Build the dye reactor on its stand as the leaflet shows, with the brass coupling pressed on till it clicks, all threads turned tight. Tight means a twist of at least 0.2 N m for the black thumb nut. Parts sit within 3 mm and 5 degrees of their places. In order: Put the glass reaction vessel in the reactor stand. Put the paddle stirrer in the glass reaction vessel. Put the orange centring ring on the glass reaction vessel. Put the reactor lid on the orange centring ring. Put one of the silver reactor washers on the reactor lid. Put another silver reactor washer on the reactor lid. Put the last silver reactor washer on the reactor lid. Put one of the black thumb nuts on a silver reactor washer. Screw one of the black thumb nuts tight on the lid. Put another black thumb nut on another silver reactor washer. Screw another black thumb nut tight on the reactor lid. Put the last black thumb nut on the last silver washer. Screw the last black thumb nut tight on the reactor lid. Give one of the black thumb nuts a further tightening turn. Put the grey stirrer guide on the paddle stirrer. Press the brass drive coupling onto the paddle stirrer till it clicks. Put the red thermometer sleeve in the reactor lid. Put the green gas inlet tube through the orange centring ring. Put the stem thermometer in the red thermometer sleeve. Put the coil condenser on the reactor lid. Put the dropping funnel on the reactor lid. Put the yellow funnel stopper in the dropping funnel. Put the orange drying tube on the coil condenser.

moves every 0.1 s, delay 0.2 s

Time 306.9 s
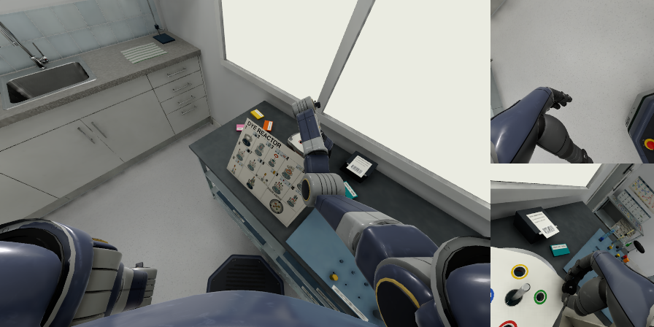C556 R575649363501600500579499439018t514530624i524563625m506564625r490543556l478542551e548604302 L379746236542581460571443459096t515512623i521394624m504394625r487393622l472396602e426633245

Rt502517495i498492497m500494498r500500499
Rt501510498i499495499m500497499
R501499497501498500500t500501500i500499500m499500500r500500501
R501499498501487500500t500499500i500502500m500502500r500500501
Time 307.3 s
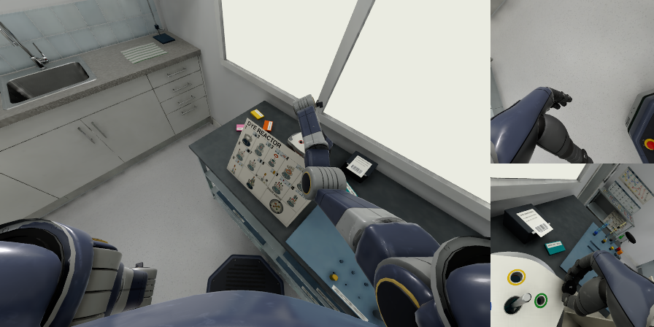C556 R575649363501600500578499438018t515530625i524563625m507564625r490543556l478542551e548603302 L379746236542581460571443459096t515512623i521394624m504394625r487393622l472396602e426633245

R501500498500468501500t500498500i500503500m500503500
R500500498500453501500t499497500i500504500m500504500
R500500498500446500500i500503500m500503500
R501500499500445500500m500501500
